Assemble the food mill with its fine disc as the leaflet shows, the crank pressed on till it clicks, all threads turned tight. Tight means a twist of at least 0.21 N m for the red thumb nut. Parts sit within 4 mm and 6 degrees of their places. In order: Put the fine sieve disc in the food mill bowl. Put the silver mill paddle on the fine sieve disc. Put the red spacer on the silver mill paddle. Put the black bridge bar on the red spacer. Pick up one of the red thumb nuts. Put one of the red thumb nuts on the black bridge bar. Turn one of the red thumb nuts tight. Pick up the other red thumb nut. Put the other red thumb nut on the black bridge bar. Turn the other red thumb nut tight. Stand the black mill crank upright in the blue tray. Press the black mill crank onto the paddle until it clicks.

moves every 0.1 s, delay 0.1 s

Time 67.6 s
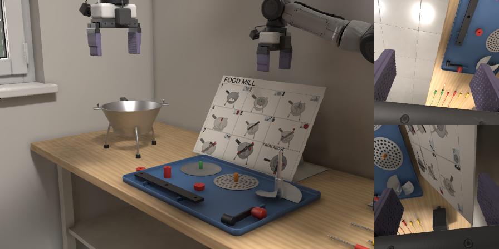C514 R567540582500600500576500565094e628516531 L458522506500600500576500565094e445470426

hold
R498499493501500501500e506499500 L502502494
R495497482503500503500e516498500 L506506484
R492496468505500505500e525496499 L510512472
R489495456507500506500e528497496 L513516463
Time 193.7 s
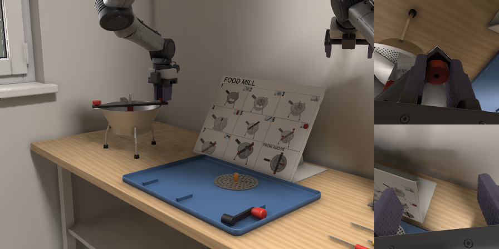C514 R611524548528570566592500462094e623535452 L478572635500600500572500431027e449494566

L500500500500553500500
L500500500500554500500
L500500500500553500500
L499500500500553500500
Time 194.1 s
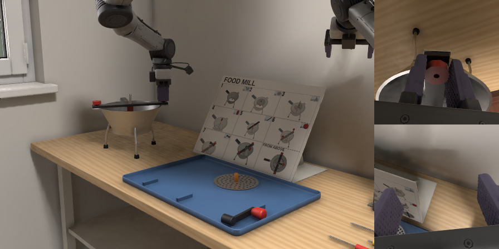C514 R611525548528570566592500462094e623535452 L479572635500600500503500400027e448492567

L499500500500553500500
L499500500500553500500
L500500500500553500500
L500500500500554500500e499494504
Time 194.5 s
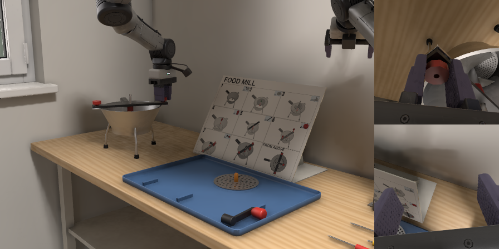C514 R611524548528570566592500462094e623535452 L478572635500600500432500427027e448491568

L500500500500553500500
L500500500500551500500
L500500500500542500500
L500500500500531500515
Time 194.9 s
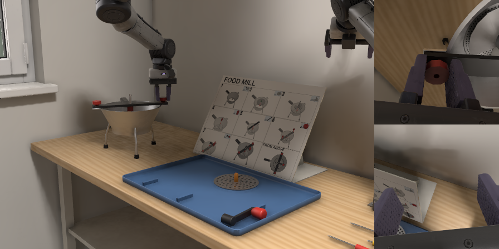C514 R611525548528570566592500462094e623535452 L478572635500600500400500493027e448489569

L500500500500517500500
hold
hold
L500500500500500500500
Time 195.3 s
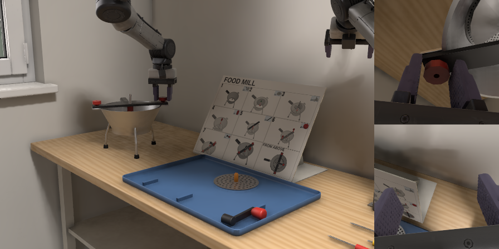C514 R611524548528570566592500462094e623535452 L478572635500600500401500515041e448488570

hold
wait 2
L500500500500478500500
L500500500500456500500
L500501500500447500500
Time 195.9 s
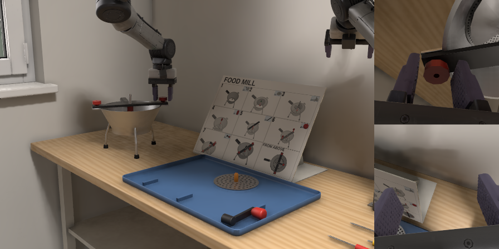C514 R611524548528570566592500462094e623535452 L478572635500600500400500503042e448489569

L500500500500447500500e501501499
L500500500500446500500
L500500500500446500500
L500501500500446500500
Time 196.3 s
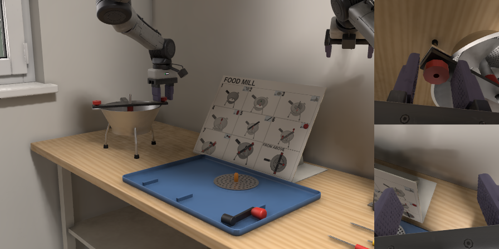C514 R611524548528570566592500462094e623535452 L478572635500600500427500432042e448490569

L500500500500446500500
L500499500500446500500
L500500500500446500500
L500500500500446500500e500502499
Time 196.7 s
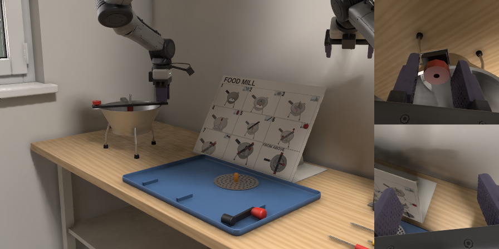C514 R611525548528570566592500462094e623535452 L478572635500600500497500400042e448492567

L500500500500446500500
L500500500500446500500
L500500500499446500500
L501500500499447500500
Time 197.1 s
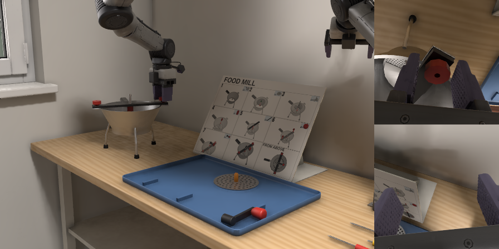C514 R611525548528570566592500462094e623535452 L478572635500600500570500428042e449493566

L500500500500447500500
L500501500500446500500
L499500500500446500500
L500499500500446500500e500503498
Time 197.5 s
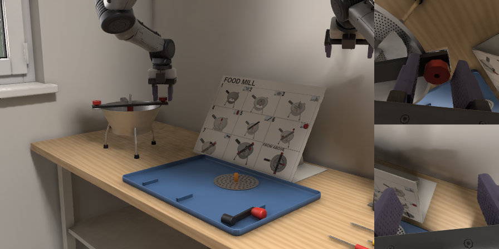C514 R611525548528570566592500462094e623535452 L478572635500600500600500499042e450496565

L500500500500447500500
L500500501500447500500
L501500500500446500500
L500500499500446501500
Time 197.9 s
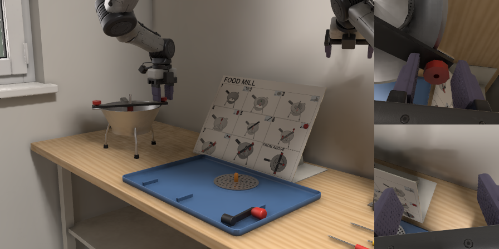C514 R611525548528570566592500462094e623535452 L478572636501600500572500570042e450498564

L500500499500448500500
L500500500500457500500
L500500500500469500500e501502499
L500500500500483500500
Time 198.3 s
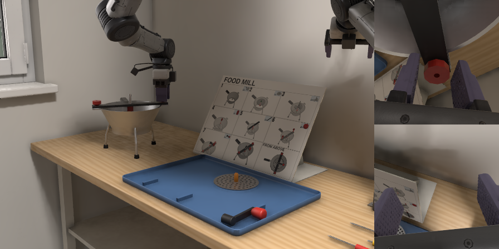C514 R611524548528570566592500462094e623535452 L478572635500600500507500600042e452501562

hold
hold
L500501500500500500474
hold
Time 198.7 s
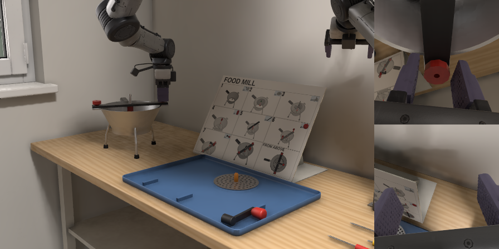C514 R611525548528570566592500462094e623535452 L478572635500600500491500600042e452501562

hold
hold
hold
hold
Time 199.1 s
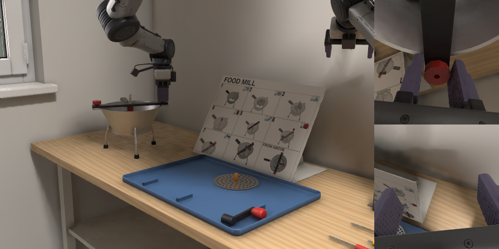C514 R611524548528570566592500462094e623535452 L478572635500600500491500600030e452501562

L500499500500504500500
L500500500500522500500
L500500500500542500500
L500500500500552500500
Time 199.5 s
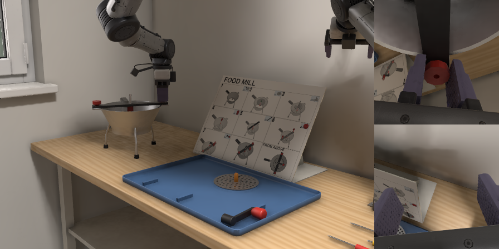C514 R611525548528570566592500462094e623535452 L478572635500600500504500600029e452501562

L500500500500553500500
L500500500500554500500
L500500500500554500500
L500500500500554500500e496491505
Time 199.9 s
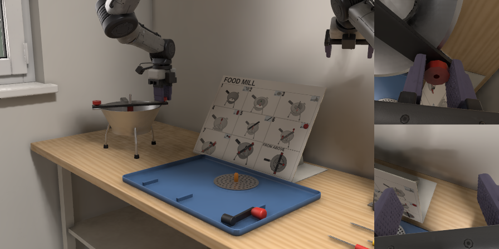C514 R611525548528570566592500462094e623535452 L478572635500600500573500569029e451498564

L500500500500554500500
L500500500500554500500
L500500500500553500500
L500500500500554500500
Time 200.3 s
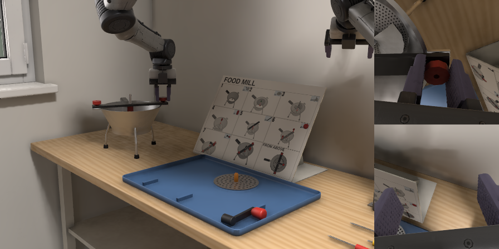C514 R611525548528570566592500462094e623535452 L478572635500600500600500496029e449495565

L500500500500554500500
L500500500500554500500
L500500500500554500500
L500500500500554500500
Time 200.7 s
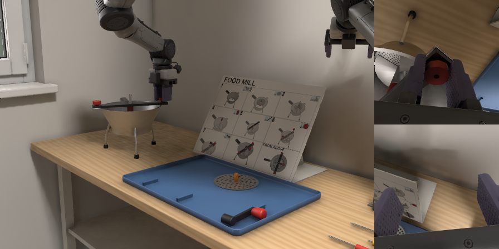C514 R611524548528570566592500462094e623535452 L479572635500600500568500426029e449494566

L499500500500554500500
L499500500500554500500e499493504
L499500500500554500500
L499500500500554500500
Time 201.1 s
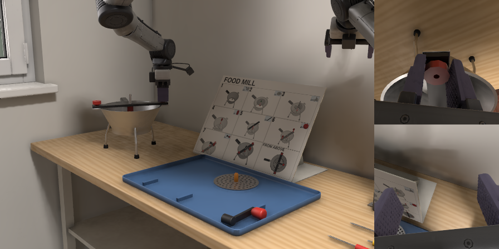C514 R611524548528570566592500462094e623535452 L479572635500600500495500400029e448492568

L499500500500553500500
L499500500500553500500
L500500500500554500500
L500500500500554500500
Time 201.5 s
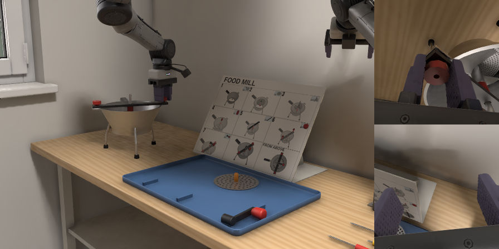C514 R611525548528570566592500462094e623535452 L479572635500600500426500433029e448490568

L500500500500552500500
L500500501500543500500
L500500501500531500514
L500500500500517500500
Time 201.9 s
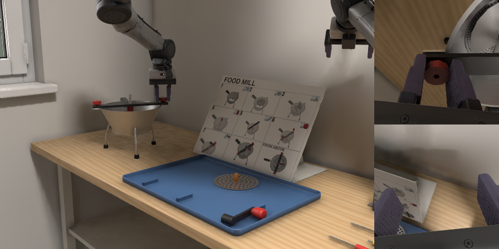C514 R611525548528570566592500462094e623535452 L478572635500600500400500499029e448489569

hold
L500500501500501500500
hold
hold
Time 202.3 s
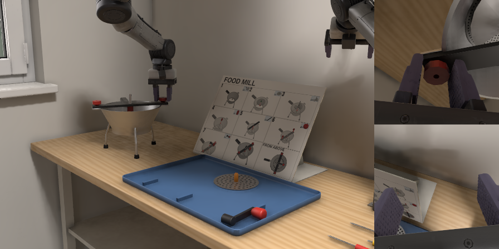C514 R611525548528570566592500462094e623535452 L478573635500600500401500515039e448489569

hold
hold
L500500499500478500500e499498501
L500500499500455500500
L499500500500446500500
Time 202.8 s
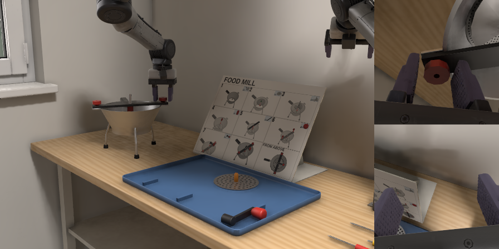C514 R611525548528570566592500462094e623535452 L479573635500600500400500503043e448489569

L500501500500446500500
L500500500500445500500
L500500500500445500500
L500500500500445500500
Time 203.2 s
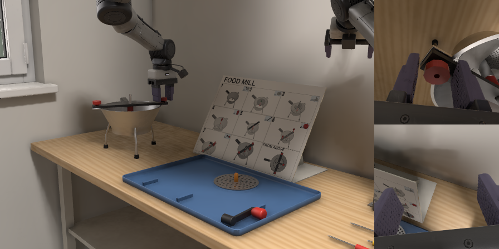C514 R611524548528570566592500462094e623535452 L478572635500600500428500430043e448490568

L500500500500446500500
L500500500500445500500e500502500
L500500500500445500500
L500499501500445500500
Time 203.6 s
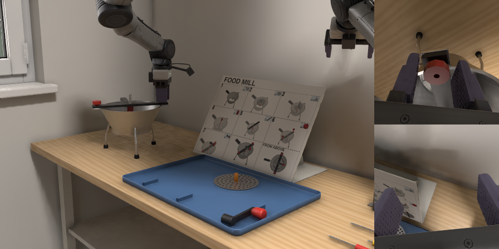C514 R611525548528570566592500462094e623535452 L478573635500600500500500400043e448492567

L500500499499445500500
L500500499499446500500
L500500500500446500500
L500501500500445500500
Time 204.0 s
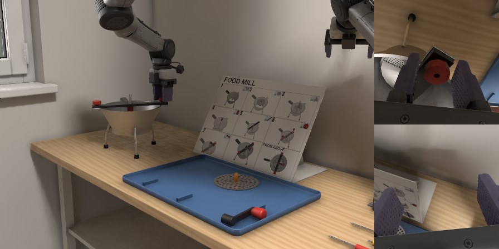C514 R611524548528570566592500462094e623535452 L478572635500600500572500431043e449494566

L500500500500445500500e501503498
L500500500500446500500
L500500501500446500500
L500501500500445500500
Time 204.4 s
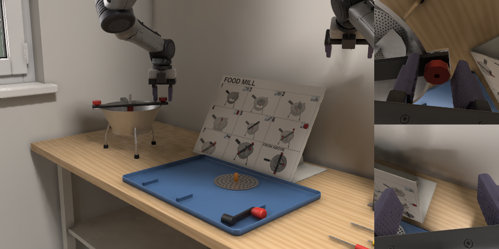C514 R611524548528570566592500462094e623535452 L478572635500600500600500504043e449496565

L500500499500445500500
L500500500500446500500
L501500500500445500500e502504498
L500500500500445500500
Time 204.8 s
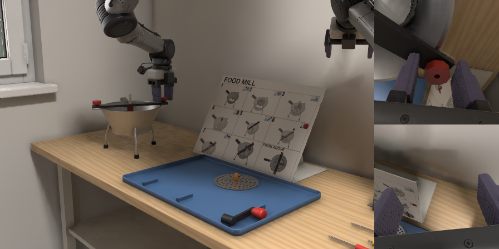C514 R611525548528570566592500462094e623535452 L478572635500600500566500575043e451499564

L499500500500448500500
L500500500500457500500
L501500500500468500500
L500500500500483500500
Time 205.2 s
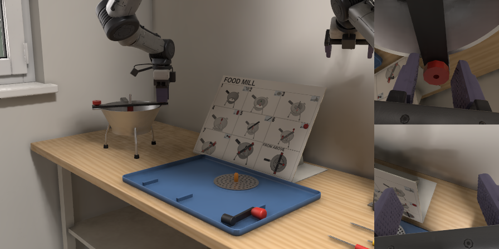C514 R611525548528570566592500462094e623535452 L478572635500600500499500600043e452501562

hold
hold
L500500500500500500474
hold
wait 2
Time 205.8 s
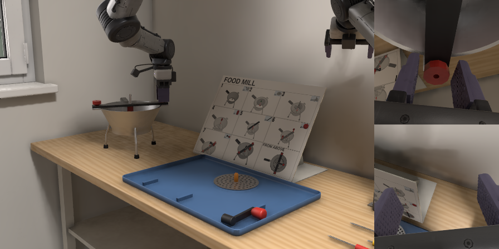C514 R611525548528570566592500462094e623535452 L478572635500600500483500599043e452501562

hold
hold
hold
hold
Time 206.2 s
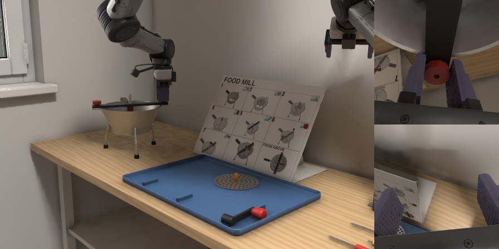C514 R611525548528570566592500462094e623535452 L478572635500600500483500599029e452501562

L500500500500504500500
L500500500500523500500
L500500500500543500500
L500500500500553500500
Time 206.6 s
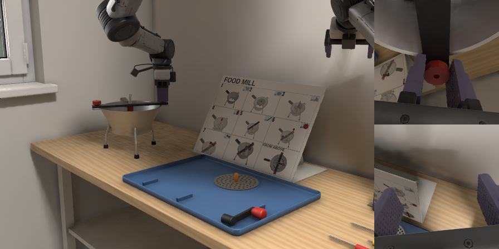C514 R611525548528570566592500462094e623535452 L478572635500600500506500600029e452501562

L500500500500555500500
L500500500500555500500e496491505
L500500500500555500500
L500500500500556500500
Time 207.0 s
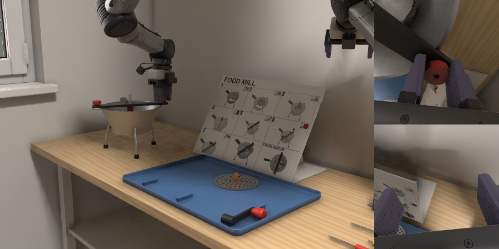C514 R611525548528570566592500462094e623535452 L478572635500600500576500565029e451498564

L500500500500556500500
L500500500500555500500
L500500500500555500500
L500500500500556500500
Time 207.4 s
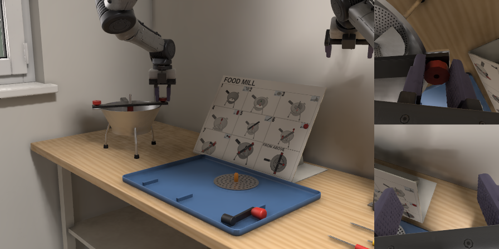C514 R611524548528570566592500462094e623535452 L478573635500600500600500490029e450496565

L500500500500556500500
L500500500500555500500e497492504
L500500500500555500500
L500500500500555500500
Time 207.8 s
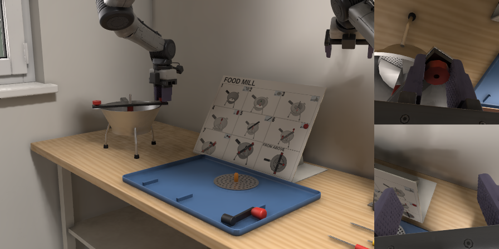C514 R611525548528570566592500462094e623535452 L479573635500600500561500421029e449493567

L500500500500556500500
L500500500500556500500
L499500500500554500500
L499500500500544500500
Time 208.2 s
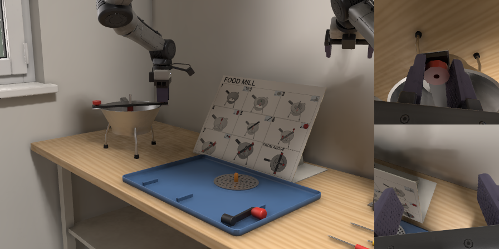C514 R611524548528570566592500462094e623535452 L479573635500600500484500401029e448492568

L499500500500534500500
L500500500500531500500
L500500500500531500500
L500500500500528500500
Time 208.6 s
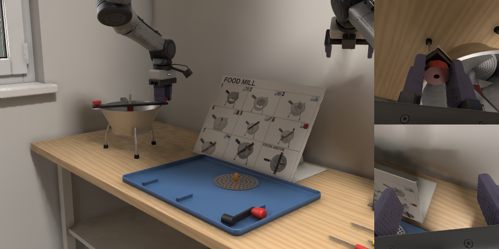C514 R611524548528570566592500462094e623535452 L479573635500600500437500422029e448491568

L500500500500523500500
L500500500500514500500
hold
hold
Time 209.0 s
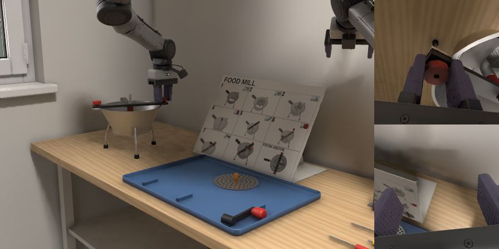C514 R611525548528570566592500462094e623535452 L478573635500600500419500441029e448490568

L500500500500501500515
hold
hold
hold
hold
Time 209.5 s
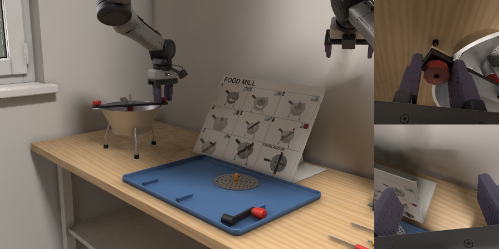C514 R611525548528570566592500462094e623535452 L478573635500600500419500442039e448490568

hold
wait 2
L500488500
L500475500500500500540e487484501
L500466496502500502540
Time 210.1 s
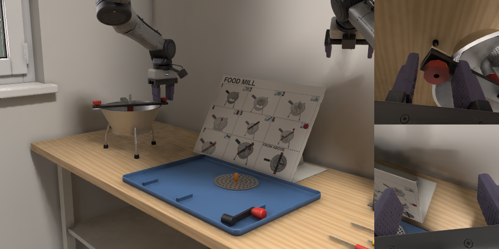C514 R612525548528570566592500462094e623535452 L479571635500600500419500442044e447489568

L503467489504499504540
L510484473504499505540
L516502459505499505540
L518513451505499505540
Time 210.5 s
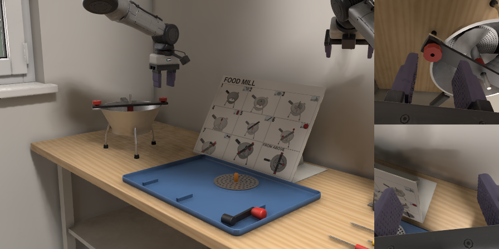C514 R611525548528570566592500462094e623535452 L480559630495600505419499441050e438482566

L518513450505499505535
L519512452505499504500
L519512452505498504500
L518513451505498505500
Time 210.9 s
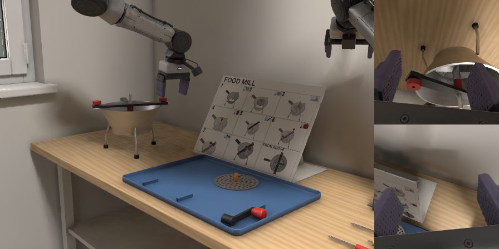C514 R611524548528570566592500462094e623535452 L488564609488598513420498440086e433484561

L518513451505499505500
L518512452505499505500
L519512452505499505500
L519512451506499505500
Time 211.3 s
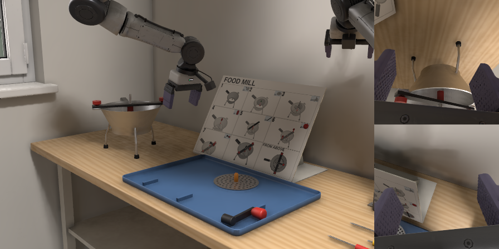C514 R611525548528570566592500462094e623535452 L496569589480596520422497438094e434490557

L519512451506499505500
L518512452505499505500
L518512452505499505500
L518512452505498505500
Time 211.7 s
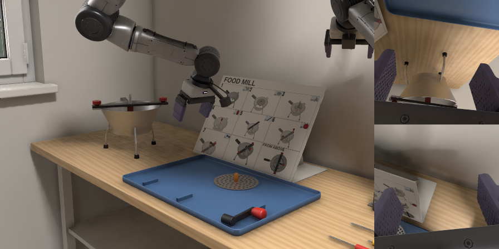C514 R611525548528570566592500462094e623535452 L504574568473592528423497436094e440502552

L519512451506498505500
L519512452506499505500
L518512451506499505500
L518511451505499505500
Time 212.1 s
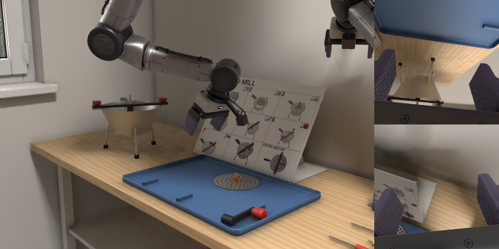C514 R611525548528570566592500462094e623535452 L512579547466587535425497434094e450515544

L518511453505499505500
L516509461505499504500
L513508468504499503500
L511507472503500502500e510517459
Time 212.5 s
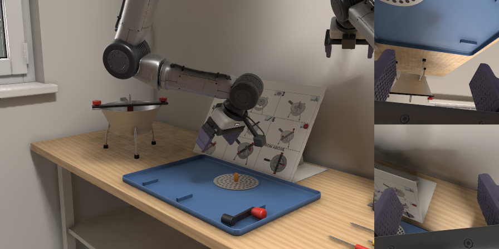C514 R611525548528570566592500462094e623535452 L519584528460582541426497433094e462526533

L512508468504500503500e505519430
L513510458505499504500e511517417
L517510453506499505500e520512424
L519510452506499505500e526506433
